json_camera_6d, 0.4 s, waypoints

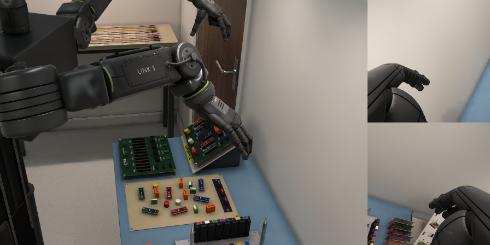R 80 48 893, -3 84 54, 97 16 -19, 81, tips 13 -10 103, 18 89 104, 3 90 105, -11 90 102, -24 88 86. L 75 -257 1271, -4 84 54, -97 -16 18, 81, tips 13 11 103, 20 -89 104, 5 -90 105, -8 -33 56, -18 -33 50. Base. Camera 1020, 3 -84 -54
{"right": {"position": [0.080, 0.048, 0.893], "rotation": [0.240, -0.513, 0.824, 0.970, 0.156, -0.185], "gripper": 0.081, "thumb": [0.013, -0.010, 0.103], "index": [0.018, 0.089, 0.104], "middle": [0.003, 0.090, 0.105], "ring": [-0.011, 0.090, 0.102], "little": [-0.024, 0.088, 0.086]}, "left": {"position": [0.075, -0.257, 1.271], "rotation": [-0.235, 0.516, -0.824, -0.971, -0.159, 0.177], "gripper": 0.081, "thumb": [0.013, 0.011, 0.103], "index": [0.020, -0.089, 0.104], "middle": [0.005, -0.090, 0.105], "ring": [-0.008, -0.033, 0.056], "little": [-0.018, -0.033, 0.050]}, "base": [0.000, 0.000, 0.000]}

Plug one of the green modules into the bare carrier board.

{"right": {"position": [0.080, 0.048, 0.893], "rotation": [0.240, -0.513, 0.824, 0.970, 0.155, -0.186], "gripper": 0.081, "thumb": [0.013, -0.010, 0.103], "index": [0.018, 0.089, 0.104], "middle": [0.003, 0.090, 0.105], "ring": [-0.011, 0.090, 0.102], "little": [-0.024, 0.088, 0.086]}, "left": {"position": [0.086, -0.152, 1.361], "rotation": [-0.150, 0.556, -0.818, -0.984, -0.162, 0.071], "gripper": 0.081, "thumb": [0.013, 0.010, 0.103], "index": [0.020, -0.089, 0.104], "middle": [0.005, -0.090, 0.105], "ring": [-0.008, -0.033, 0.056], "little": [-0.017, -0.033, 0.050]}, "base": [0.000, 0.000, 0.000]}
